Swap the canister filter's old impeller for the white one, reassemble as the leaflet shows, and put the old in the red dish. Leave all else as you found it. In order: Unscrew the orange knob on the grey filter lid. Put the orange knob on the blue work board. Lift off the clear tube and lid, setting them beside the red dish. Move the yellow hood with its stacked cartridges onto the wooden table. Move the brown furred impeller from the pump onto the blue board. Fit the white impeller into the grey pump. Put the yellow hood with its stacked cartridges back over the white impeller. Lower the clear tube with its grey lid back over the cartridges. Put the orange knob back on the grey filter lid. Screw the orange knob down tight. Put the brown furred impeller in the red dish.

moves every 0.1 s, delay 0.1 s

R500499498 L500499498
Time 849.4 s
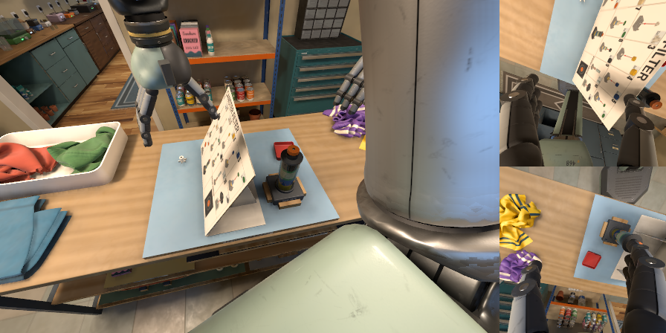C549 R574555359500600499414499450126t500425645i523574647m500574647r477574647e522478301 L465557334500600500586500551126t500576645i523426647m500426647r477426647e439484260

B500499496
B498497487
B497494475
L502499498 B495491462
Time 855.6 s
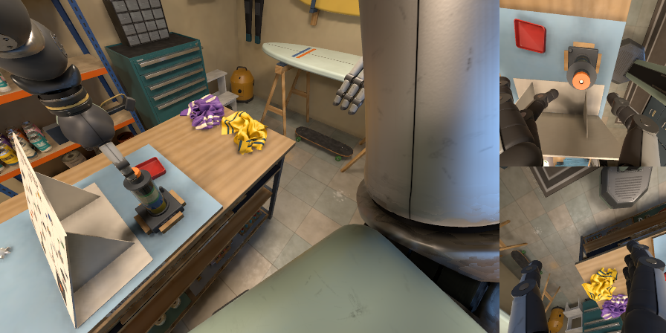C549 R574555359500600499414499450126t500425645i523574647m500574647r477574647e523478301 L427578322500600500578500437076t500548645i523398629m500454647r477398629e416482245

L501504501t500497500m500503500
L501509503t500494500m500507500
L502513504t500490500m500510500
L502515505t500490500m500511500
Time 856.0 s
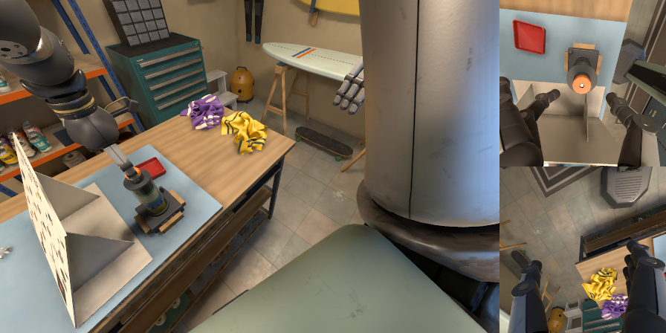C549 R574555359500600499414499450126t500425645i523574647m500574647r477574647e523478301 L427580323500600500578500437072t500546645i523398629m500456647r477398629e416483247

L501514503t500490500m500511500
L500511500500500500500t500490500m500512500
L500507498t500489500m500512500
L500503498500501500500t500488500m500512500
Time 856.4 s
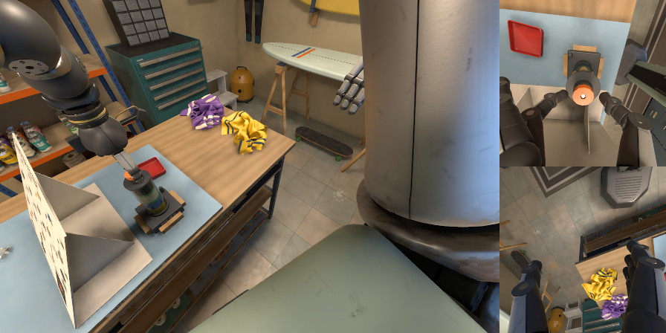C549 R574555359500600499414499450126t500425645i523574647m500574647r477574647e523478301 L428586324500600500578500437045t500534645i523398629m500471647r477398629e415486250

Lt500488500m500506500
L500500499t500494499m500502499
L500500499500499500500t500498499m500504499
Lt500489496i500503503m500519493r500503502
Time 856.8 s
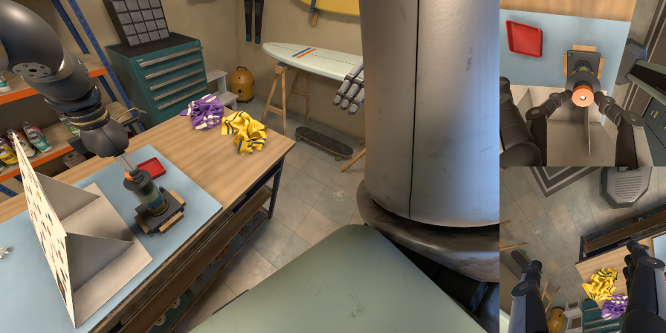C549 R574555359500600499414499450126t500425645i523574647m500574647r477574647e523478301 L428587324500600500577500436031t500525646i523398629m500477647r477398629e415486251

Lt500480492i500505504m500532486r500506505
Lt500472488i500506505m500541478r500506505
Li500506505r500506505
Lt500475489i500506505m500536481r500506505
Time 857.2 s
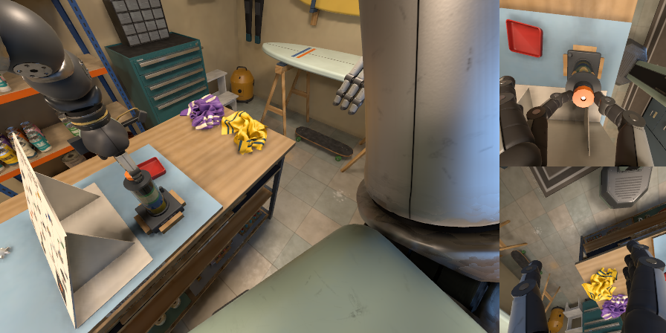C549 R574555359500600499414499450126t500425645i523574647m500574647r477574647e523478301 L428587325500600500578500437027t500524645i523402633m500480646r477403634e415486251

L500499498500496500500t500481493i500507505m500528488r500507505
L500499498500475500500t500488496i500507505m500519493r500507504
L500499498501453500500i500507504r500507504
L500499498501443500500t500487496i500507504m500522492r500507504
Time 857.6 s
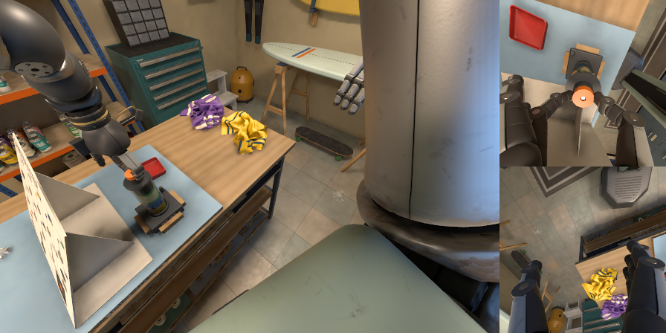C549 R574555359500600499414499450126t500425645i523574647m500574647r477574647e523478301 L427587325500600500591500458028t500524645i523410639m500479647r477411639e414487251

L500499498500441499500t500484494i500507504m500527489r500507504
L501499498500441499500t500481493i500507504m500530487r500507504
L501499498500440500500t500478492m500534484r500505503
L501499498500440500500t500476490m500537481r500504502
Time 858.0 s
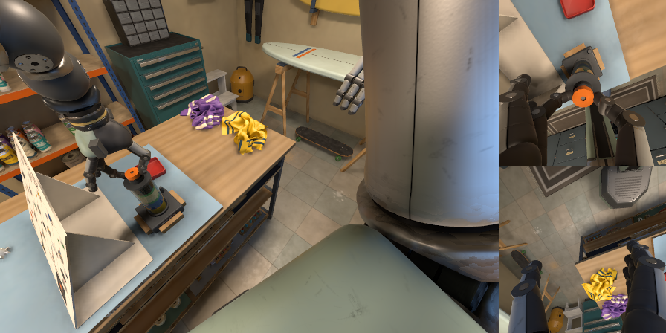C549 R574555359500600499414499450126t500425645i523574647m500574647r477574647e523478301 L428587324500600500590500544028t500524645i523418644m500479646r477419644e407492253

L501498499500441500500t500474489m500540478e493510506
L501498499500441500500m500539479r500501500
L501499499500441500500t500475489r500501500
L501498499500441500500m500538480e496508504
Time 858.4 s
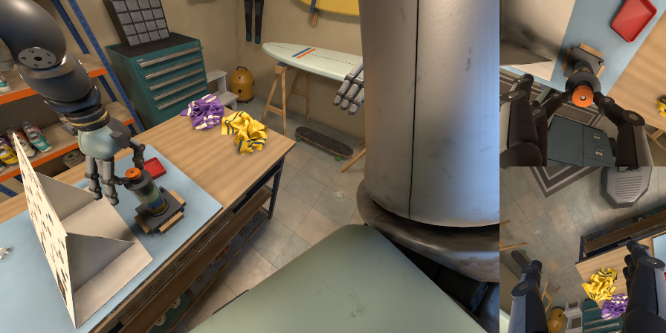C549 R574555359500600499414499450126t500425645i523574647m500574647r477574647e523478301 L428587324500600500533500594027t500523644i523420645m500479646r477422645e403497255

L501498499500440500500e500502502
L502498499500441500500t500476490m500537481e501500501
L501498499501440500500e501501502
L501498499500441500500e501501502
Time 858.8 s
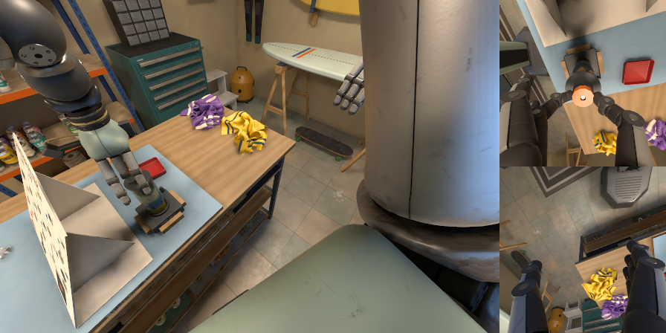C549 R574555359500600499414499450126t500425645i523574647m500574647r477574647e523478301 L428587324500600500438501579026t500523644i523420645m500479646r477422645e401499255

L501498499500441500500e501501502
L501499500500440500500e503499501
L501499499500440500500e501501502
L500498499500441501500e501500502
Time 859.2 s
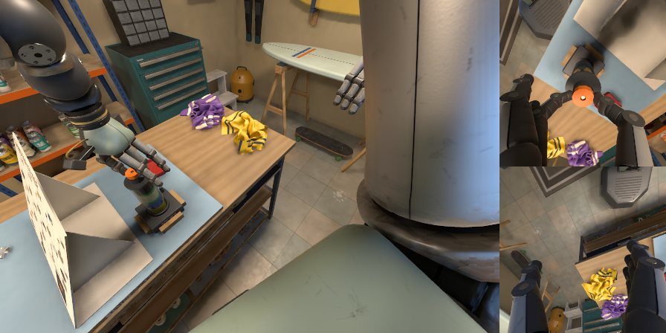C549 R574555359500600499414499450126t500425645i523574647m500574647r477574647e523478301 L428587324501600500400501502026t500523644i523420645m500479646r477422645e402499255

L500499499500441500500e500501502
L500499500500441500500e502500501
L500499499500441500500e501501502
L500498499500440501500e502499501
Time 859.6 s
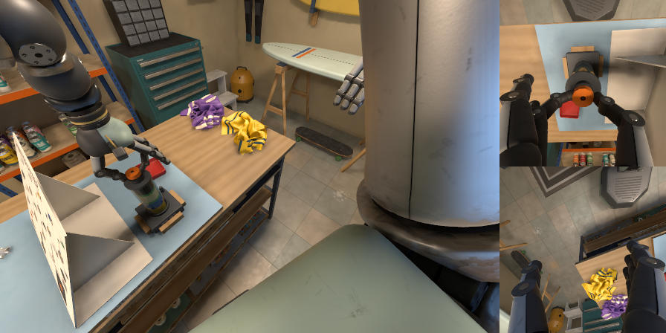C549 R574555359500600499414499450126t500425645i523574647m500574647r477574647e523478301 L428587325501600500427500431026t500523644i523420645m500479646r477422645e402499255

L499499499500440500500e500502502
L500499499500440500500e500501501
L499498499500444500500e500502502
L500498499500466500500
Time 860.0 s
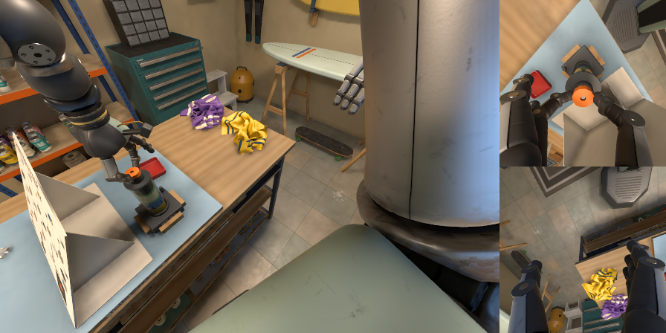C549 R574555359500600499414499450126t500425645i523574647m500574647r477574647e523478301 L428587325500600500518500402026t500523644i523420645m500479646r477422645e401499255

L500499499500487500500
hold
hold
Lt500482493m500528487
L500499499500502500500t500494498m500510497
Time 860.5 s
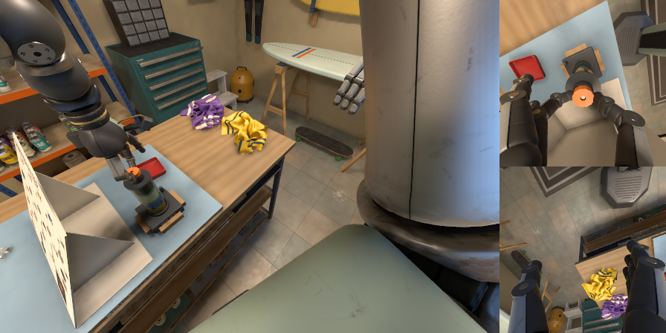C549 R574555359500600499414499450126t500425645i523574647m500574647r477574647e523478301 L428587325500600500538500408026t500523644i523420645m500479646r477422645e401500256

L500499499500504500500t500501500m500500501
L500499499500510500500m500499500
L501499499500530500500
L501499499500549500500t500499499m500499499e510490498
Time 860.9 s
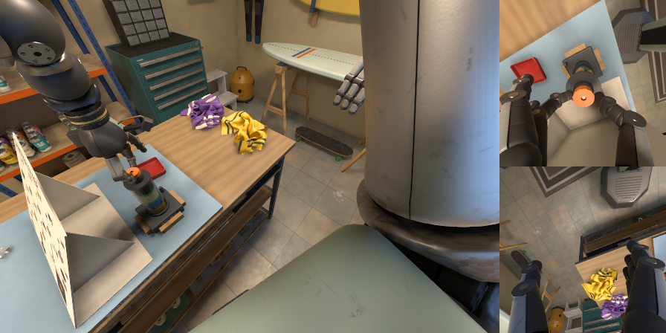C549 R574555359500600499414499450126t500425645i523574647m500574647r477574647e523478301 L428586325500600500531500405031t500526645i523420645m500478647r477422645e401499255

L499499498500557500500t500501500m500497500
L499499498500560500500t500503500m500496500
L500500498500560500500t500503500e512488497
L500500498500559500500
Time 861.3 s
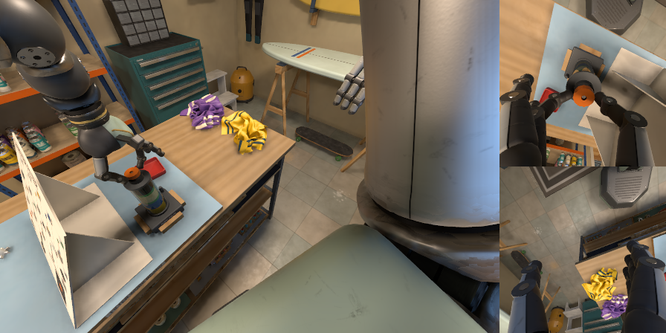C549 R574555359500600499414499450126t500425645i523574647m500574647r477574647e523478301 L428586325500600500453500412034t500528645i523420645m500476647r477422645e404495254

L500499498500559500500i500496498m500498500r500495498
L500499498500559500500t500499500i500487492r500487493e514488497
L500499498500560500500t500499500i500483489r500484491
L500499498500560500500i500484489r500485491
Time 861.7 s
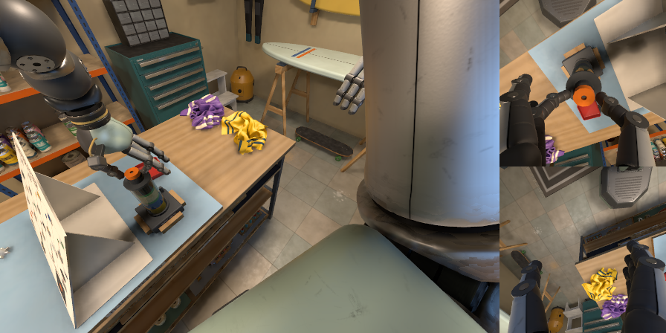C549 R574555359500600499414499450126t500425645i523574647m500574647r477574647e523478301 L428587324500600500402500480039t500529645i523416643m500473647r477418643e410490252

L499500498500559500500i500489492r500487491e515490497
L499499499500559499500i500493495r500491493
L500499498500558499500e510494499
L500499498501557500500r500497497e502499500
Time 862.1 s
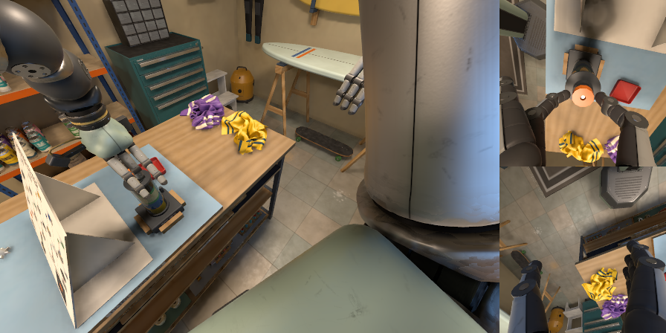C549 R574555359500600499414499450126t500425645i523574647m500574647r477574647e523478301 L428587324500600499417500555038t500529645i523400632m500473647r477402633e417485251

L499500498501557500500i500498498e501500501
L499500498500557500500e501501502
L499499499500556500500r500497497e500501502
L500499499500556500500e501501502
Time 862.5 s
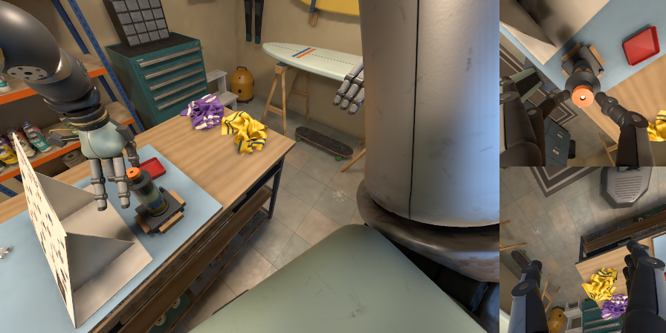C549 R574555359500600499414499450126t500425645i523574647m500574647r477574647e523478301 L428587324500600500498500600038t500529645i523399631m500473647r477400632e418484250

L500499499500557500500e500501502
L500499498500557500500e500501502
L499499499500556500500e502500501
L499499499500557500500e501501501
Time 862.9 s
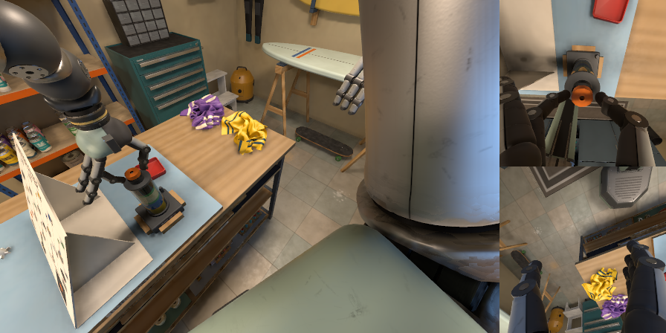C549 R574555359500600499414499450126t500425645i523574647m500574647r477574647e523478301 L428587324500600500574500568038t500529645i523399631m500473647r477400631e417484250

L500499499500557500500e498502502
L500499499500556499500
L500500499500557499500
L500500498500558500500
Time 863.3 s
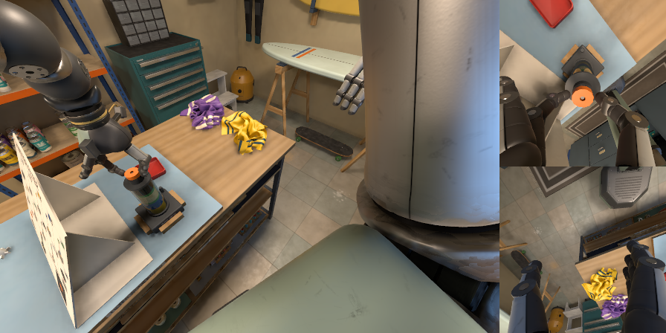C549 R574555359500600499414499450126t500425645i523574647m500574647r477574647e523478301 L428587325500600500600500500038t500529645i523399631m500473647r477400631e418484250

L500499498500548500500
L500498498500525500500
hold
L499500499
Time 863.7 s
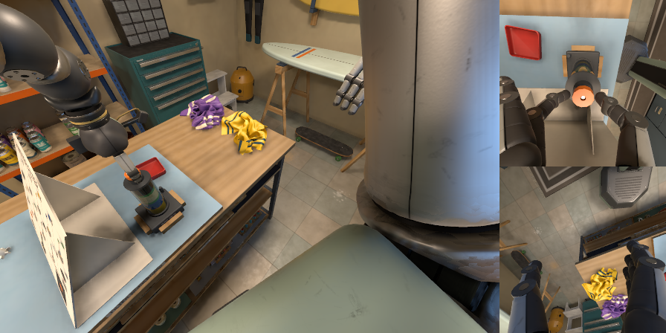C549 R574555359500600499414499450126t500425645i523574647m500574647r477574647e522478301 L427587324500600499572500431038t500529645i523399631m500473647r477400631e424481250

hold
hold
Lt500499500i500498498m500502500r500497498
L500499499501499500500t500495500m500505500e493504502
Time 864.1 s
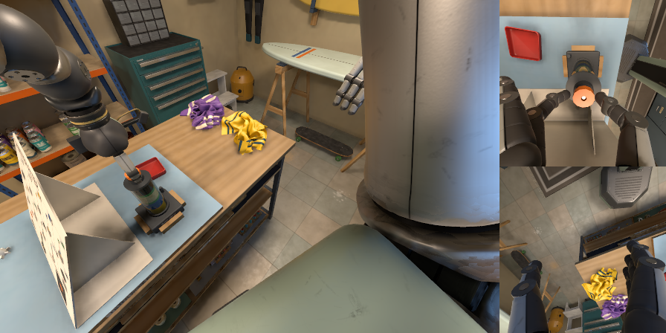C549 R574555359500600499414499450126t500425645i523574647m500574647r477574647e523478301 L428587325500600499572500431038t500529645i523399631m500473647r477400631e424481250

L500499499501496500500m500505500e490506502
L499499499500490500500t500495500m500505500e490507503
L499499499500471500500t500499500m500501500e479513506
L500500499500451500500t500495498i500499499m500508497r500502502e469520508
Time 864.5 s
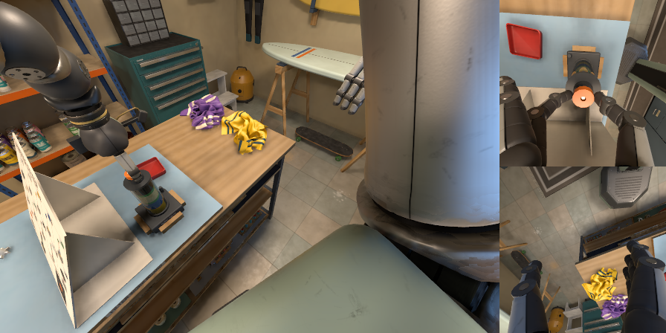C549 R574555359500600499414499450126t500425645i523574647m500574647r477574647e523478301 L428586325500600500575500434031t500526645i523400632m500477647r477398629e420483250

L499500499500442500500t500488496i500501501m500517493r500506505e467526510
L499499498500440500500t500483494i500505504m500526489
L500499497500440500500i500506505m500523491r500506505
L501498497500440500500t500484495i500507505m500523491r500506505
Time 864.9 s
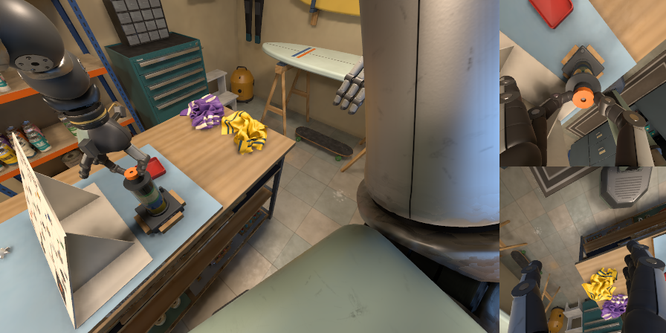C549 R574555359500600499414499450126t500425645i523574647m500574647r477574647e523478300 L427586325500600500599500511026t500524644i523402633m500480645r477402633e408492252

L502498498500440500500i500506504r500507505
L502499498500441500500i500505503r500507505e494509506
L502499498500441500500i500506504r500506504
L502499499500441500500i500506504m500524490r500506504
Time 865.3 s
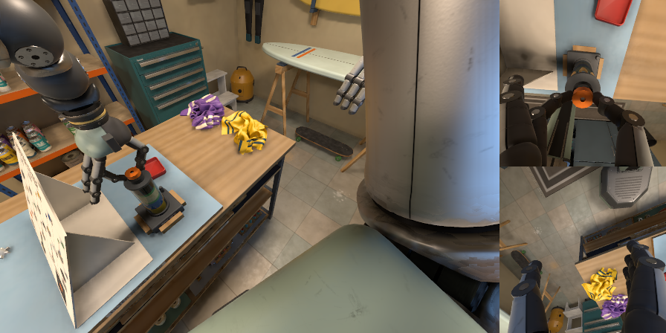C549 R574555359500600499414499450126t500425645i523574647m500574647r477574647e523478301 L427586324500600500554500584026t500523644i523410639m500479646r477409639e403497254

L502499499500440500500e498506505
L502499499500441500500e502501503
L502498500500441500500i500501500r500501500e503500502
L502499500500441500500e502501503
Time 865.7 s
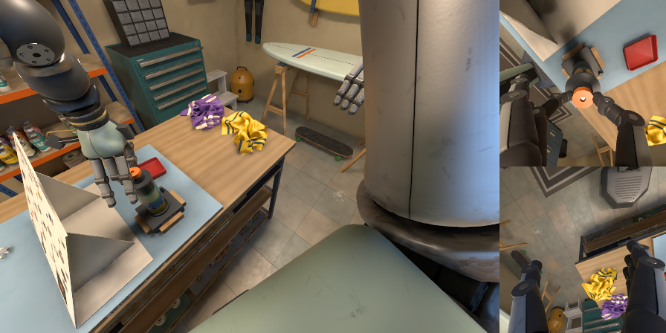C549 R574555359500600499414499450126t500425645i523574647m500574647r477574647e523478301 L428587324500600500468500595026t500523644i523416643m500479646r477415642e401499255

L502499500500441500500e503499502
L501499500500441500500i500502501r500503501e501501502
L500499500500441500500i500504502r500504502e500503502
L499499500500440500500r500505502e502499501
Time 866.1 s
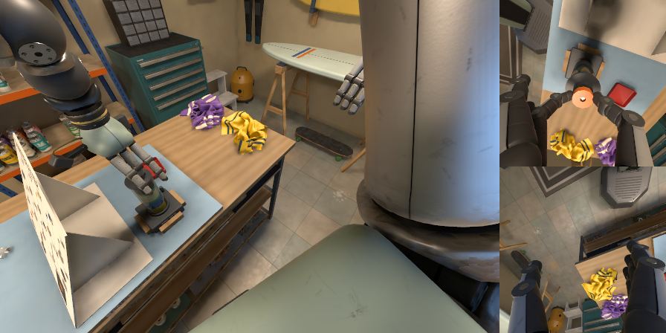C549 R574555359500600499414499450126t500425645i523574647m500574647r477574647e523478301 L428586324500600500411500545026t500523644i523416643m500479646r477415642e401499256

L500499500500440500500r500504502e501500502
L500499500501440500500e502499501
L499499500501440500500e501501501
L499499500500441500500e502500502
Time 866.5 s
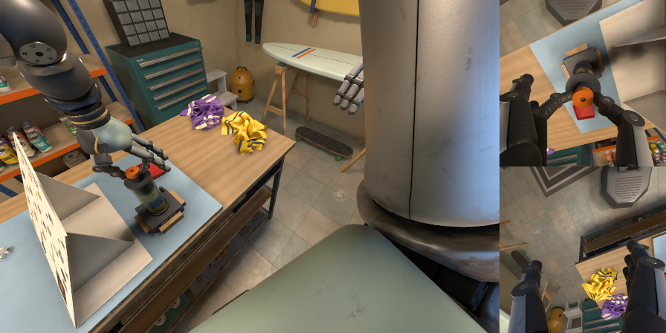C549 R574555359500600499414499450126t500425645i523574647m500574647r477574647e523478301 L428586325500600499409500459026t500523644i523420644m500480646r477421644e402499255

L499499500500441500500e500502503
L500499500500440500500e501500502
L500499499500440500500
L499499499500444500500e496507503
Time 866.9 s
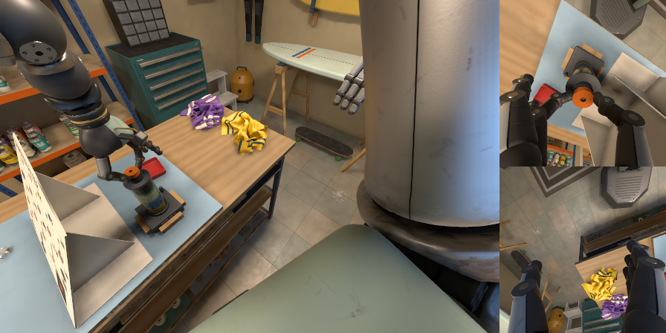C549 R574555359500600499414499450126t500425645i523574647m500574647r477574647e523478301 L428586325500600500485500401026t500523644i523420644m500480646r477421645e402499256

L499499499500466500500
L499499498500488500500
hold
hold
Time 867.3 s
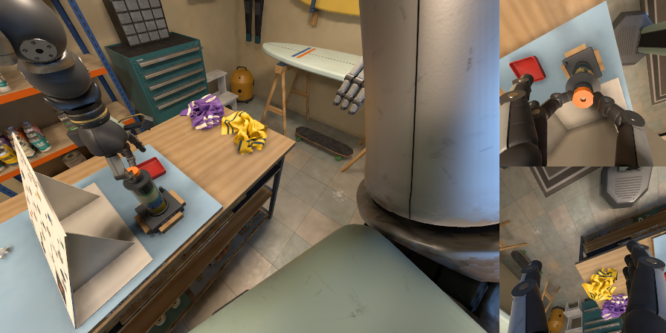C549 R574555359500600499414499450126t500425645i523574647m500574647r477574647e523478301 L428586325500600499538499407026t500523644i523420644m500480646r477421645e400501256

Lt500488496i500501500m500518494r500501500
Lt500496499m500506498r500501500e504496500
L499499498501504500500t500501500i500499500m500499500r500499500
L499499498501511500500i500499500r500499500
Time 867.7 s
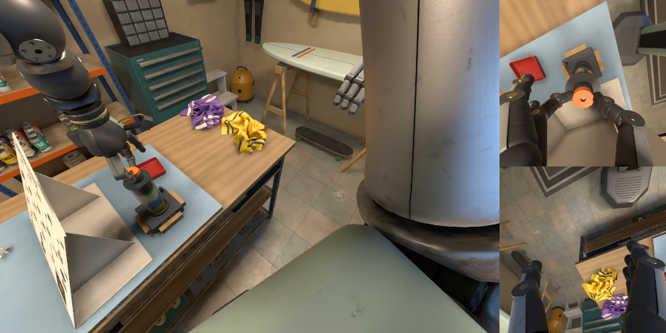C549 R574555359500600499414499450126t500425645i523574647m500574647r477574647e523478301 L428586325501600500538499407027t500524645i523421645m500479646r477423645e401500256

L499499498500530500500m500499500
L499500499500549501500t500500499e510490499
L500500499500558500500t500502500m500498500
L500499499500560500500t500503500m500497500e511488497
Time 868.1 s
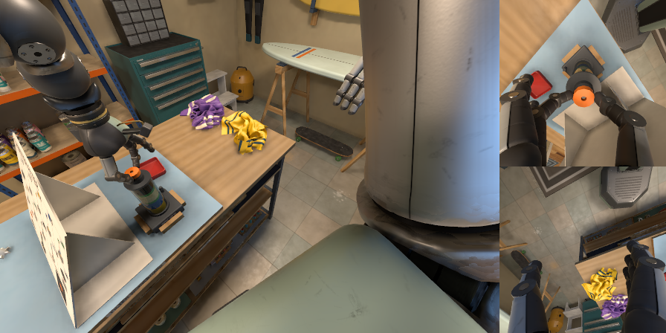C549 R574555359500600499414499450126t500425645i523574647m500574647r477574647e523478301 L428586325500600500507500400031t500526645i523420644m500478646r477421645e403497255

L500499499500560500500
L500499498500559500500e512489497
L500500498500559500500i500490494m500499500r500489494
L500499498500560500500i500487492m500498500r500484490e514488496
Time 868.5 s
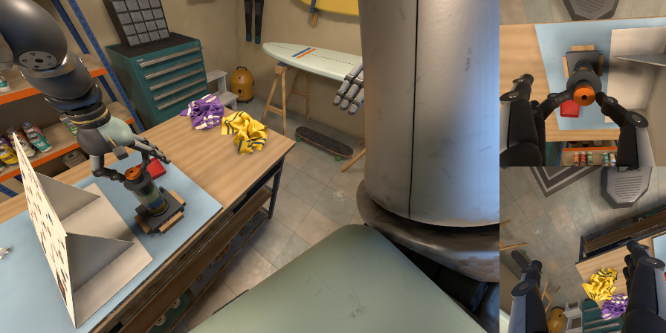C549 R574555359500600499414499450126t500425645i523574647m500574647r477574647e523478301 L428586325500600500427500432036t500528645i523420644m500475646r477421645e407492253

L500499498500560500500i500486492r500483489
L500499498500560500500i500487491r500487491
L500500498500559500500i500490492r500491493e515490497
L499499498500559499500i500493494r500494495
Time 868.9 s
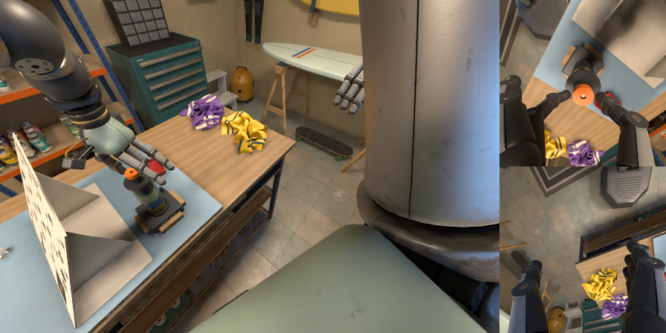C549 R574555359500600499414499450126t500425645i523574647m500574647r477574647e523478301 L428586325500600500403500525038t500529645i523405635m500473646r477404634e413487252

L499499498500558499500
L499499498500557500500i500496496e505497500
L500499498501556500500e502500501
L500500499500556500500e500501501
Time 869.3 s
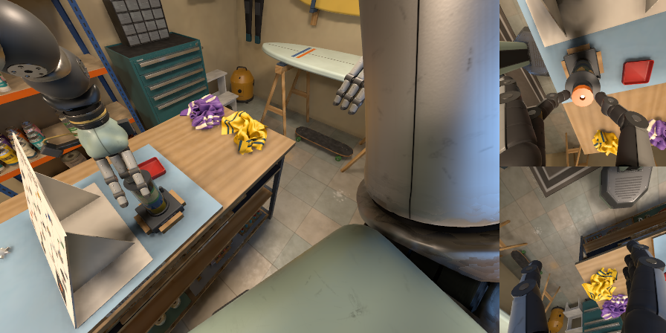C549 R574555359500600499414499450126t500425645i523574647m500574647r477574647e523478301 L428586324500600499448501585038t500529645i523401632m500473646r477398630e418484250

L499500499500557500500i500498498e499502502
L500499499500557500500e498502502
L500499498500556500500
L499499498500556500500e501500501
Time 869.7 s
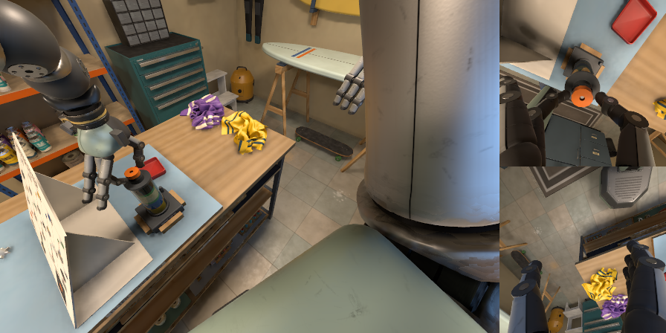C549 R574555359500600499414499450126t500425645i523574647m500574647r477574647e523478301 L427586325500600500530500595038t500529645i523401633m500473646r477398630e418484250

L500499499500557500500i500497498e496503502
L500500499500557499500e497503502
L499500499500556499500i500496496e502500501
L499499499500557500500e501500502
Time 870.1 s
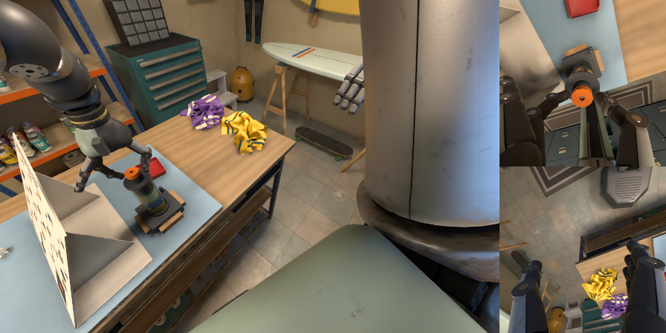C549 R574555359500600499414499450126t500425645i523574647m500574647r477574647e523478301 L428586325500600500595500531038t500529645i523400632m500473646r477398630e418484250

L500498499500557500500
L500499499500558500500
L500499498501547500500
L501499498500525500500
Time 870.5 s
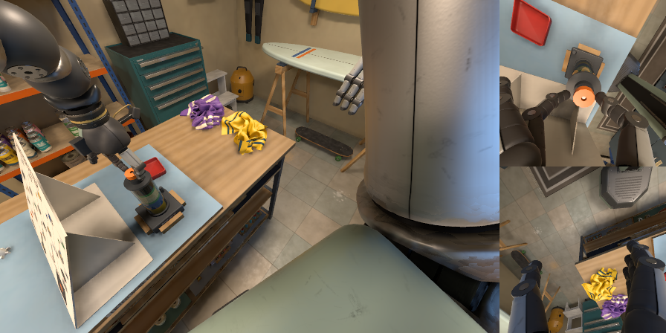C549 R574555359500600499414499450126t500425645i523574647m500574647r477574647e523478301 L427586325500600500586500448038t500529645i523398629m500473646r477398630e421483250

hold
L499500499
hold
hold
